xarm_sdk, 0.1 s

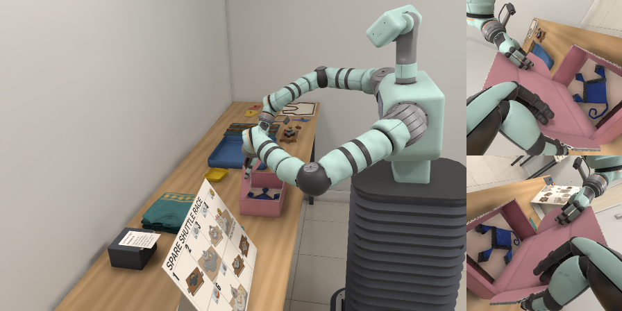R 542 -97 180, 30 2 -95, 10 99 5, 28, tips 11 5 104, 18 46 106, 3 45 106. L 540 105 180, 30 -1 -95, -11 99 -5, 33, tips 11 -3 104, 18 -48 105, 3 -48 105. Base. Camera 230 1379 821, 25 -88 -40, -97 -25 -6
right.set_servo_cartesian([542.0, -97.4, 179.6, 177.1, 17.3, 173.3])
right.set_gripper_position(295)
right.move_thumb(11.3, 4.6, 104.0)
right.move_index(17.7, 45.6, 106.0)
right.move_middle(3.3, 44.7, 105.7)
left.set_servo_cartesian([539.6, 105.1, 180.3, -177.0, 17.4, -172.8])
left.set_gripper_position(346)
left.move_thumb(11.2, -2.6, 104.1)
left.move_index(17.5, -48.1, 105.4)
left.move_middle(3.4, -47.9, 105.2)
base.move(0.0, 0.0, 0.0)

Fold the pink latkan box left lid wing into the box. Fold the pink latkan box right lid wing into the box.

right.set_servo_cartesian([540.4, -95.4, 178.9, 178.1, 16.2, 173.9])
right.set_gripper_position(128)
right.move_thumb(13.3, 20.6, 103.5)
right.move_index(17.2, 39.1, 102.0)
right.move_middle(3.3, 42.8, 103.2)
left.set_servo_cartesian([537.8, 103.8, 179.1, -178.2, 16.2, -173.1])
left.set_gripper_position(156)
left.move_thumb(12.5, -5.7, 104.3)
left.move_index(17.5, -43.1, 105.4)
left.move_middle(3.4, -42.9, 105.2)
base.move(0.0, 0.2, 0.0)
